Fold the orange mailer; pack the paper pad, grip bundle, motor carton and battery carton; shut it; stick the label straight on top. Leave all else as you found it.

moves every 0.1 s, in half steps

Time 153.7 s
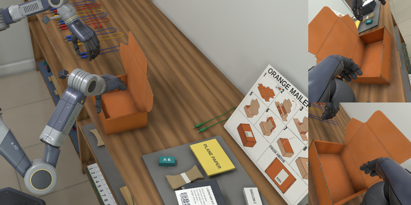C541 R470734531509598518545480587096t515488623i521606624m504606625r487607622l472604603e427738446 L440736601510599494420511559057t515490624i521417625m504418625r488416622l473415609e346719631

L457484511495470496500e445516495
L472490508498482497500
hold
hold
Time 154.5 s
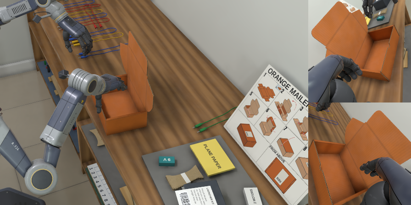C541 R470734532509598517544480587096t515488623i521606624m504606625r487607622l472604603e428738445 L434734603513599493412514545057t515490624i521417625m504418625r488416622l473415609e337721629

B500469534
B500457547
B500448557
B501441564
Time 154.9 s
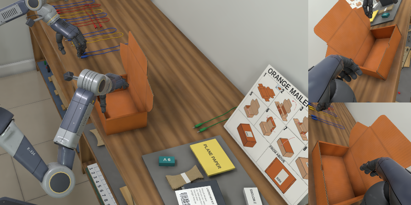C541 R473734533507598519532480593096t515488623i521606624m504606625r487607622l472604603e443738442 L428734599514599495407514533057t515490624i521417625m504418625r488416622l473415609e329721612

L499500498 B502438568
B502438569
B501440566
B501445561
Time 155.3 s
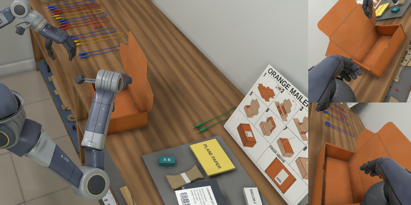C541 R478734536503598520513480597096t515488623i521606624m504606625r487607622l472604603e467738441 L420734591514599498402514513057t515490624i521417625m504418625r488416622l473415609e320721583

B501453552
B500463541
B500475528
B500488514
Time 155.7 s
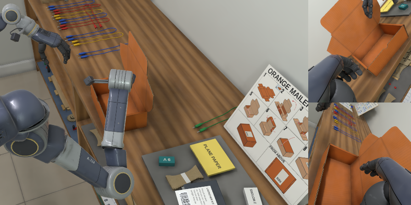C541 R480734538500598520500480598096t515488623i521606624m504606625r487607622l472604603e481738442 L416734585514599500401514501057t515490624i521417625m504418625r488416622l473415609e317721564

hold
hold
hold
hold
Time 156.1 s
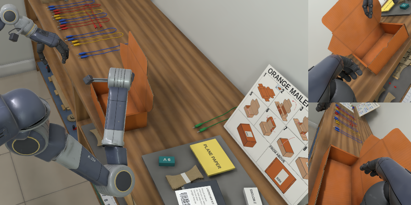C541 R479734539500598520499480598096t515488623i521606624m504606625r487607622l472604603e482738443 L414734586514599500401514500057t515490624i521417625m504418625r488416622l473415609e317721564

hold
R520508480498516501500
R537514465495530503500
R544516457493534504500
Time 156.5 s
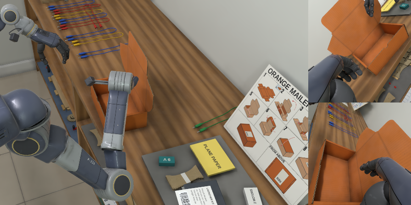C541 R484736535501598518510482598096t515488623i521606624m504606625r487607622l472604603e480740440 L415734585514599500401514500057t515490624i521417625m504418625r488416622l473415609e317721564

R547516458495536503500
R545518459495536503500
R545518459492536503500
R545518459492536503500
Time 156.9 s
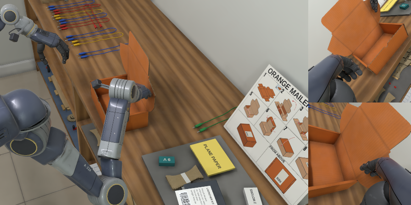C541 R494740525502599513537487592096t515488623i521606624m504606625r487607622l472603603e476743436 L415734585514599500401514500057t515490624i521417625m504418625r488416622l473415609e317721564

R545518459495536503500e494504483
R547518458493536504500e495502484
R547516458492534503500e495502492
R545518459492534503500e494504494
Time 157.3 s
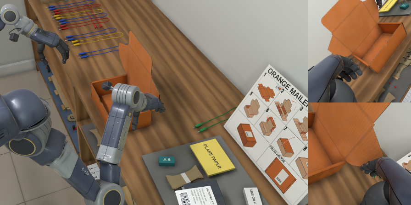C541 R504744516502600508561493579096t515488623i521606624m504606625r487607622l472603603e474744433 L415734585514599500401514500057t515490624i521417625m504418625r488416622l473415609e317721564

R546518461495536503500e496504493
R546516461495536503500
R547516458492534503500
R549516459494534502500
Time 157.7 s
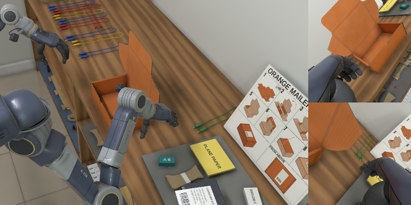C541 R514748508501600503580498560096t515488623i521606624m504606625r487607622l472603603e473745431 L415734585514599500401514500057t515490624i521417625m504418625r488416622l473415609e317721564

R555516464494530502500
R574514478497518502500
R595510489
R603508493e539466498
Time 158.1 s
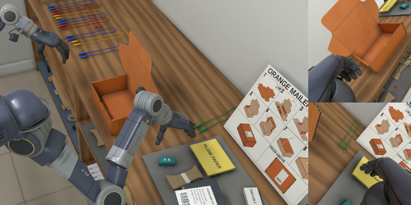C541 R531751502499600500588501548096t515488623i521606624m504606625r487607622l472603603e477742431 L415734585514599500401514500057t515490624i521417625m504418625r488416622l473415609e317721564

R604506495
R606506494501498497500
R601508494
R582524497
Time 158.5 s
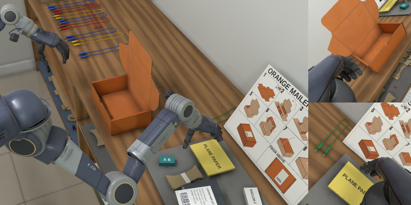C541 R554754501499600500587501548096t515488623i521606624m504606625r487607622l472603603e486734433 L415734585514599500401514500057t515490624i521417625m504418625r488416622l473415609e317721564

R558540498
R531530499
R509508499
hold
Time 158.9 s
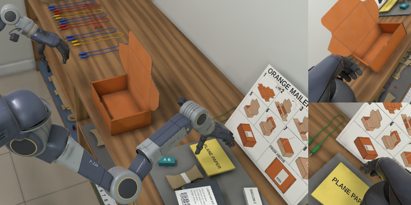C541 R562759501500600500587501549096t515488623i521606624m504606625r487607622l472603603e487732435 L415734585514599500401514500057t515490624i521417625m504418625r488416622l473415609e317721564

R497498499
hold
hold
R496500500 L497500499
